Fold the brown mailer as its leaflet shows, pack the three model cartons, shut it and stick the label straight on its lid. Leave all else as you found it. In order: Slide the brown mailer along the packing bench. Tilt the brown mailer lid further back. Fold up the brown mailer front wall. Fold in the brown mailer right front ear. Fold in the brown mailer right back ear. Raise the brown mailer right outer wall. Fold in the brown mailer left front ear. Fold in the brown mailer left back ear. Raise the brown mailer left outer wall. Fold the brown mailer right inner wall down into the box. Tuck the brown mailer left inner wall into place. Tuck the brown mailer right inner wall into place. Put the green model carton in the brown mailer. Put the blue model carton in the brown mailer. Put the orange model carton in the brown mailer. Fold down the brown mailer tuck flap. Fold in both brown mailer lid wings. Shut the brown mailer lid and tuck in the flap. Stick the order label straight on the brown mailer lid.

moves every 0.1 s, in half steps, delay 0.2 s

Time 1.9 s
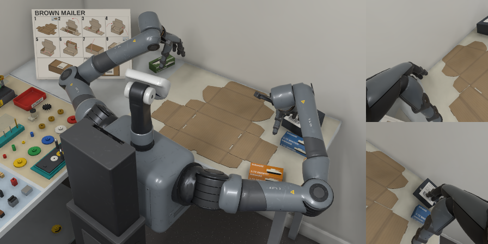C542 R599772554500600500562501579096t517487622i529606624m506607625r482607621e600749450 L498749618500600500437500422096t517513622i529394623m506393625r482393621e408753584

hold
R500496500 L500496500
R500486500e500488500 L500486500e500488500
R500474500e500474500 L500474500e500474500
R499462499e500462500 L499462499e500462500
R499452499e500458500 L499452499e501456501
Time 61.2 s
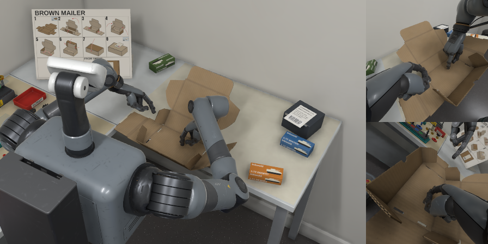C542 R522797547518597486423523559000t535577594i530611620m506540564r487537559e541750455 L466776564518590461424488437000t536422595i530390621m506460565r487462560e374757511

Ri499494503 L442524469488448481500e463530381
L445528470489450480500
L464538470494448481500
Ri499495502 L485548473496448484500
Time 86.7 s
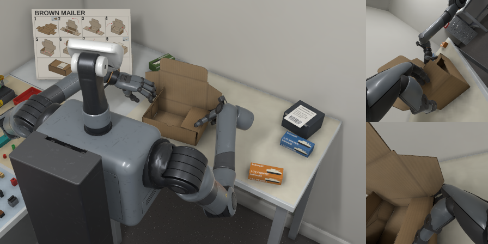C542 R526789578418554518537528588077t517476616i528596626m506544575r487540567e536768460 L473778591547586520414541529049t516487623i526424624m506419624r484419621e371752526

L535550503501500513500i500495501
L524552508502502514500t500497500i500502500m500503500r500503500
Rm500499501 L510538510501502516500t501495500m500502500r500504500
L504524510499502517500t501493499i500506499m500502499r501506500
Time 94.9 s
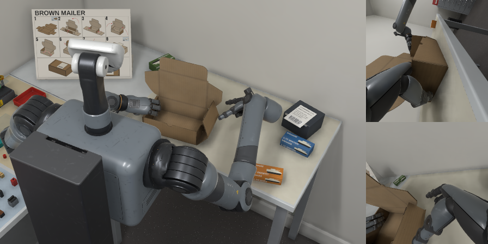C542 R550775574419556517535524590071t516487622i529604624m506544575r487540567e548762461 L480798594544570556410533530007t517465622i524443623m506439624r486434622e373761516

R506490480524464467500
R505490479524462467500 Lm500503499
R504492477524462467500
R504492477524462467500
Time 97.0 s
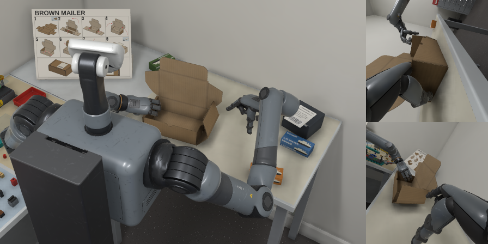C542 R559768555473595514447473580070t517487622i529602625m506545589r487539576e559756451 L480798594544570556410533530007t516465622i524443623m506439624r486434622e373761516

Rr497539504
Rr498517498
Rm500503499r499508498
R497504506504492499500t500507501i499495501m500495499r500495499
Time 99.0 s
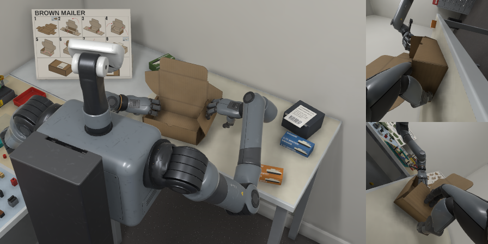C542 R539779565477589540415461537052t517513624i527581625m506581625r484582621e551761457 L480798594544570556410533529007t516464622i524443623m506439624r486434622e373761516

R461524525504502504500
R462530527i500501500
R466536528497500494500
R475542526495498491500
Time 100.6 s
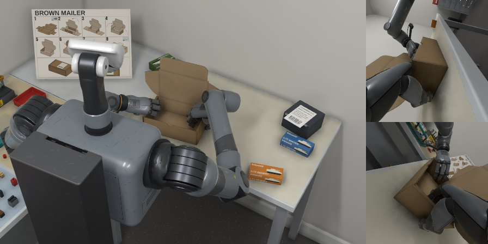C542 R526798577513596524408502540036t517523623i526575624m506576624r485572621e545758471 L480798594544570556410533529007t516464622i524443623m506439624r486434622e373761516

R508506500494500497500i500495500m500497500r500497500 Lr500505498
R511506500496502501500t500502500i500495500r500498500
R511506500496502504500t500502500i500494500m500497500
R510504502498500504500t500502499m500497500r500498499
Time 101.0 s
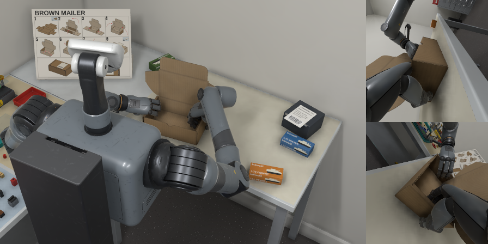C542 R527798576517597520408508539032t517526623i526575625m506573624r485570621e545757473 L480798594544570556410533529007t516464622i524443623m506439624r486434622e373761516

R510504502t500502499i499494499 Lr500504499
hold
Rt500501500r500499500 L501518499t500489496
R507504502 Lm500504498
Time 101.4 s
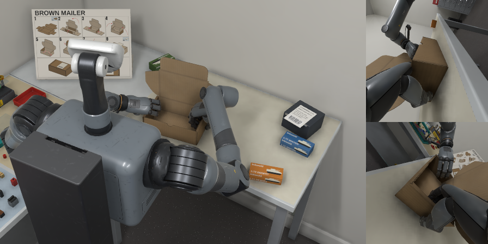C542 R527798576514597519408506539028t517528622i526573625m506573625r485570621e545756473 L480798594544570556410533529007t516464622i524443623m506439624r486434622e373761516

hold
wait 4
R507504502500502503500 L499518499
R507502502501502504500
R507500502503500509500
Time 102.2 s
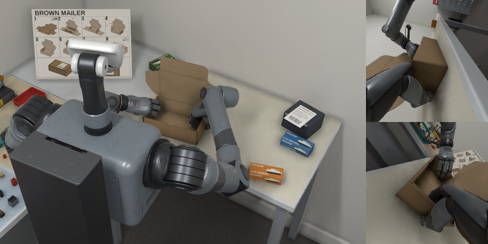C542 R527798576514597519408506539027t517529622i526573625m506572624r485570621e545756473 L480798594544570556410533529007t516464622i524443623m506439624r486433622e373761516

R510500502505500512500
R510498502507502513500t500502500i499494499m500497499
R507498502504502510500t500503499i499493499m500496499
Rt500504499r500498499
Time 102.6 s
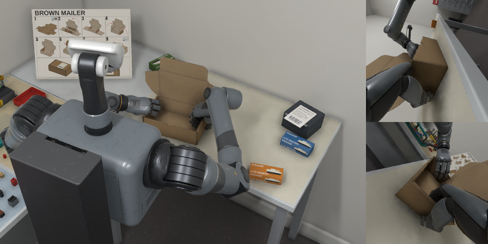C542 R527798576508597521408499539027t517529622i526572625m506572625r485570621e545757472 L480798594544570556410533529007t516464622i524443623m506439624r486433622e373761516

Rt500504499i499493499m500496499
R501502501500500500500t500505499i499492498m500495499 L501502501500500500500
Rt501506499
Rt501508498i499491498
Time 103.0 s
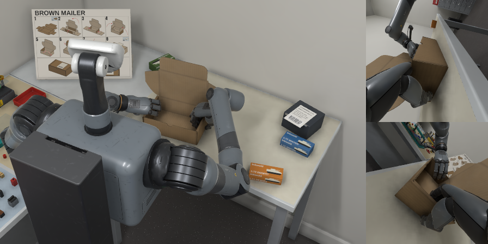C542 R527797576505597522408496540024t517531622i526571625m506571624r485570621e545758471 L480798594544570556410533529007t516464622i524443623m506439624r486433622e373761516

Rt501510497m500496499
Rt501511497i499491498m500495499
Rt501512497i499490498
Rt502513497 Lm500505498
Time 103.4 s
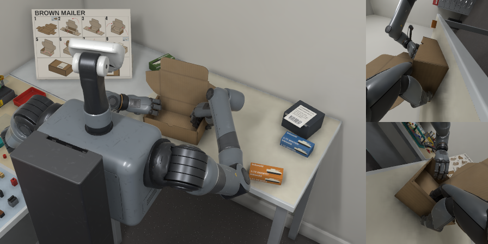C542 R528798576505597522408496540023t517531622i526570624m506570624r485569620e545758471 L480797594544570556410533530007t516464622i524443623m506439624r486433622e373761516

Rt502514496i499489498m500494499 Lt502489497
Rt502515495i499488497m500493498
Rt502516495i499487497r500498500 Li500502499
Rm500493498
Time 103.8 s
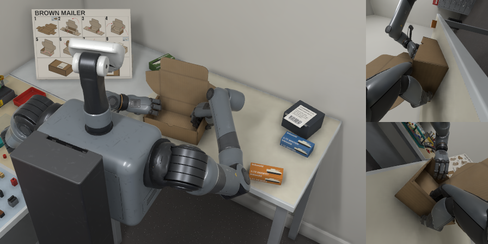C542 R528798576505597522408496540022t517531622i526570625m506570625r485569620e545758471 L480797594544570556410533530007t516464622i524443623m506439624r486433622e373761516

Li500503499
Rt502516495r500498500
hold
hold
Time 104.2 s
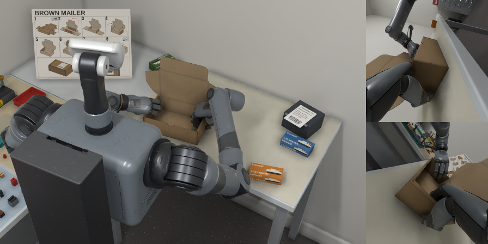C542 R528798576505597522408496540019t517532622i525567624m506568624r486568621e545758471 L480797594544570556410533530006t516464622i524443623m506439624r486433622e373761516

Rt503517494i499489497m500494498r500498500
hold
hold
R499500501
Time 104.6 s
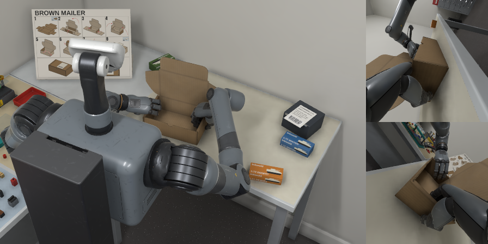C542 R528798576505597522408496540017t517533622i525566624m506567624r486567621e545758471 L480797594544570556410533529006t516464622i524443623m506439624r486433622e373761516

Rt503519493i499488496m500494498r500498500
Rt503517494i499490497 L500504500
Rt503519494i499489497r500498500 Lt501488496i500502500
Rt503521492i499488496r500497499
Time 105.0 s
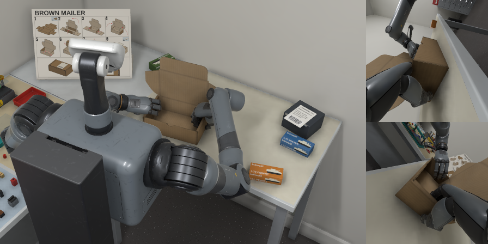C542 R528798576505597522408496540016t517533622i525565624m506566624r486566621e545758471 L480797594544570556410533529006t516464622i524443623m506439624r486433622e373761516

Rt504523490i499487496m500494498r500497499
Rr500497499 Li500502499
Rt504523490i499488496m500494498
Rt503522491r500498500 Lt502488496
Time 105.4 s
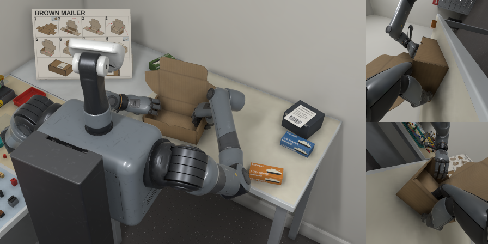C542 R528798576505597522408496540010t517536621i525562623m506563623r486564620e546758471 L480797595544570556410533529006t516464622i524443624m506439624r486433622e373761516

Ri499490497m500495499r500498500
Rt504520492i499490497m500495499
R494498503500500503500r500497499
R497494503503500506500m500495498
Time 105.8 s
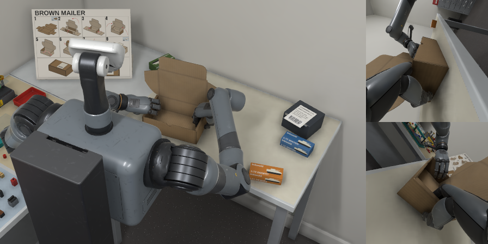C542 R528798576505597522408496540005t517539621i525559623m506561623r486563620e546758471 L479797595544570556410533529006t516464623i524444623m506439624r486434622e373761516

R499492501504500510500t504521491
R500492500507500513500
R500494500506502516500
R501494501506502516500t504520491
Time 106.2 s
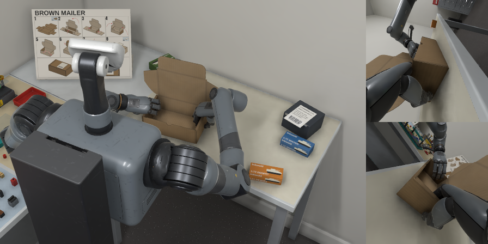C542 R528797576501597524409491540004t517539621i525559623m506561623r486562620e546758471 L479797595544570556410533529006t516464623i524443623m506439624r486434622e373761516

R501494501508500514500m500494497
R500494503507500513500
R499496501
Lt502487496
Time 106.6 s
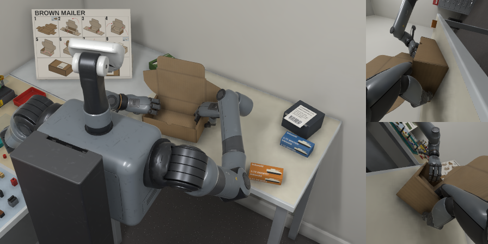C542 R529796576491596528410480539004t517540621i525559624m506561624r486564621e546759469 L480797595544570556410533530006t516464622i524443623m506439624r486434622e373760516

R497496500503500503500
hold
R497498503501502501500
Rt505518492r500495498
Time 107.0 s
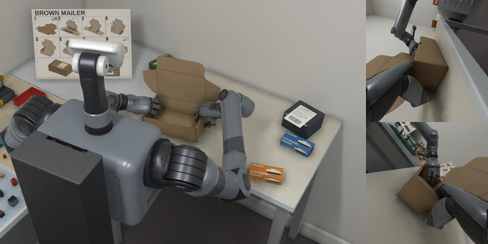C542 R529795576489595529411477539004t516540621i525559624m506561624r486564621e546759469 L480797595544570556410533530006t516464623i524443623m506439624r486434622e373760516

hold
R497500500510502499500t504514495i500493497
R496504498528508495500t504511496i500495498m500494497r500496499
R496506496544512492500t504509497i500496499m500495498
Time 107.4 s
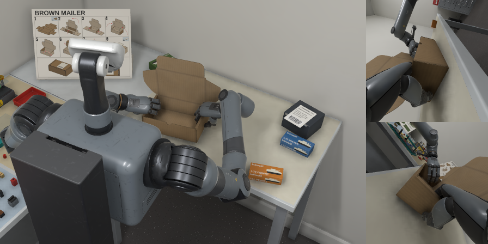C542 R529795576489595530411478539004t517540621i525559624m506562624r486564621e546759469 L480797595544570556410533530006t516464623i524443623m506439624r486434622e373760516

R496506496548514491500t503508498i500498499 Lr500503499
R496506496548514491500t503508498i500499500m500496498
R497508497548514491500t502508498
R499512499540512493500i501501500m500497498
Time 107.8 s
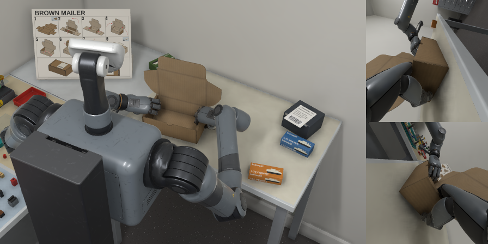C542 R529796576498583556412472539006t517537622i525558623m506561624r486566622e542767457 L480797595544570556410533530006t516464623i524443623m506439624r486434622e373761516

R500520500521508497500t502509497i500497498
R501530501509504497500i500497499 Lt503487495r500503499
R501542501t501508498m500497499
R501548501t500509497m500498500r500495498
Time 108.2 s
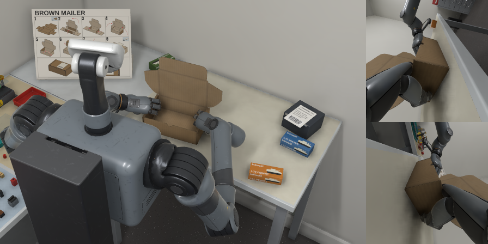C542 R529797576505569572414467538007t518536622i524557623m506562623r486567622e537772447 L480797594544569557410533530006t515464622i524443623m506439624r486433622e373761516

hold
R501538499
R501526499r500495498
R501518499
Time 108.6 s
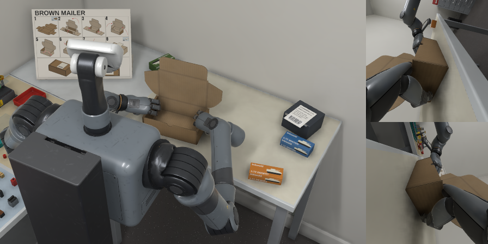C542 R528798576505571570415467540007t517536622i524557623m506562624r486568622e537771448 L479797594544570556410533529006t516464622i524443623m506439624r486433622e373761516

R503516500r500496499
hold
R500516500t501510497m500496499
Lt503487496
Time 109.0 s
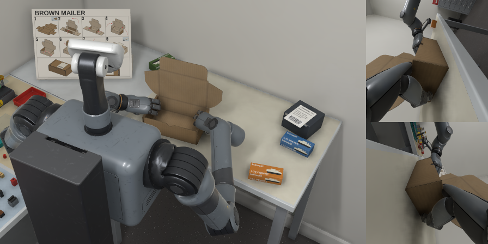C542 R528798576505571570414467539007t517536622i524557623m506562624r486568622e537772448 L479797594544570556410533529006t516464622i524443623m506439624r486433622e373761516

Ri500497499
hold
R501516501499498496500 L504504502494502505500
R501512504479494495500r500495498 L506504503481504518500
R500506506465490494500 L505502506472506529500r500502500
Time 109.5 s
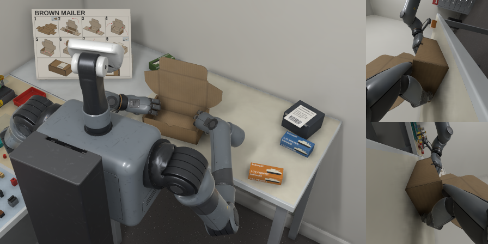C542 R528798576505570571414467539007t517536622i524557623m506562624r486568622e537772447 L479797594544570556410533529006t516464622i524443623m506439624r486433622e373761516

R498498507459490494500r500497499 L504498504469508534500
R498494507455492495500t502510497r500499500 L503498503468508533500i500503499
R497492506455492495500i500496499 L503500503469506531500r500504499
R497492506463492496500r500499500 L503500503475504526500m500503499
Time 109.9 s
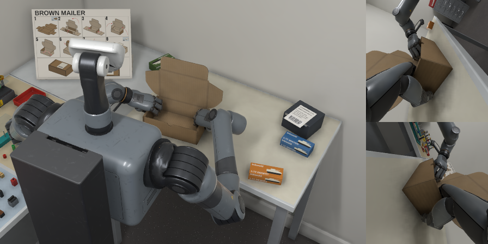C542 R529799576504585553411479540006t516536622i524557623m506561624r486564620e542767456 L480798595532585542406520529006t516463622i524443623m506440623r486435622e376757525

R498496504479496498500t502510497 L503500500485504516500r500504499
R499498501490498498500i500495498 L500502497491502508500
Rt502511497r500499500 L500502497
R499498499499500501500
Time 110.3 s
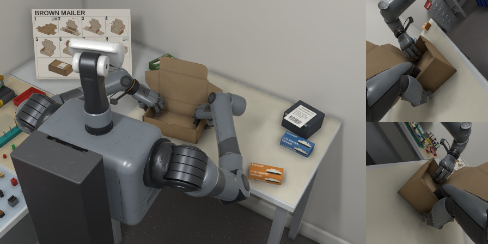C542 R528798577504595530408492539006t517537622i524558624m506560624r486563621e545760468 L480798595517595526405508530005t517463622i525442624m506440623r486438621e383751534

hold
Ri500494498r500499500
B503500498
B512500493
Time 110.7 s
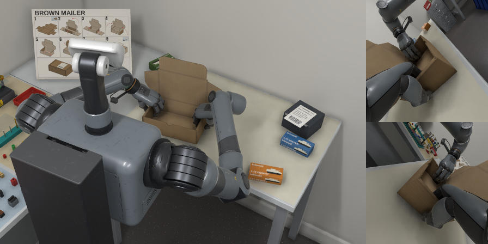C542 R528798577504596528408492539006t517537622i525558624m506560624r486563621e545760469 L480798595515596524405508530005t517463622i525442624m506440623r486439621e384751535

B525500484
Rt501506498i500496499m500499500 B539499477
Rt501508498 L508506506 B550499471
Rt501506498 B556499468
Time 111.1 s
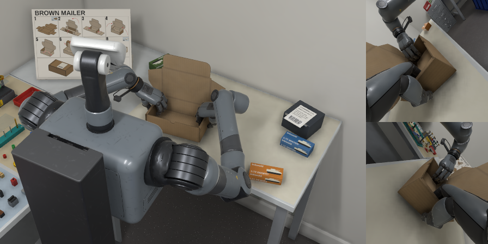C542 R535797580505596528410492542006t517537622i525558624m506560624r486562621e551760473 L487798599516596524406508533005t517463622i525442624m506440623r486439621e392751546

R501502501t501507498 B559498466
Rt502509497i500495498r500499500 B558498465
R501500499t501508498i500496499 B553499468
Rt502509497i500495498 B544499475
